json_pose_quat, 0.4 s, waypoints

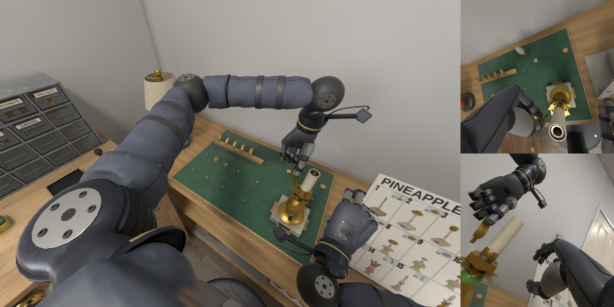R 467 -52 213, 86 -6 -50, 50 -3 87, 41, tips 15 19 125, 23 75 125, 6 75 125, -10 40 66, -22 39 59. L 466 88 235, -58 -24 -77, -66 -41 63, 0, tips 15 -36 124, 17 -51 126, 7 -43 72, -10 -40 64, -22 -39 58. Base. Camera 113 51 612, 55 44 -71, 63 -78 0
{"right": {"position": [0.467, -0.052, 0.213], "rotation": [0.365, 0.632, 0.592, 0.342], "gripper": 0.041, "thumb": [0.015, 0.019, 0.125], "index": [0.023, 0.075, 0.125], "middle": [0.006, 0.075, 0.125], "ring": [-0.010, 0.040, 0.066], "little": [-0.022, 0.039, 0.059]}, "left": {"position": [0.466, 0.088, 0.235], "rotation": [0.268, 0.814, -0.474, -0.202], "gripper": 0.000, "thumb": [0.015, -0.036, 0.124], "index": [0.017, -0.051, 0.126], "middle": [0.007, -0.043, 0.072], "ring": [-0.010, -0.040, 0.064], "little": [-0.022, -0.039, 0.058]}, "base": [0.000, 0.000, 0.000]}

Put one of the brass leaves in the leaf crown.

{"right": {"gripper": 0.042, "little": [-0.021, 0.039, 0.060]}, "left": {"rotation": [0.274, 0.834, -0.439, -0.192], "thumb": [0.015, -0.039, 0.123], "index": [0.016, -0.050, 0.126], "little": [-0.021, -0.039, 0.057]}}
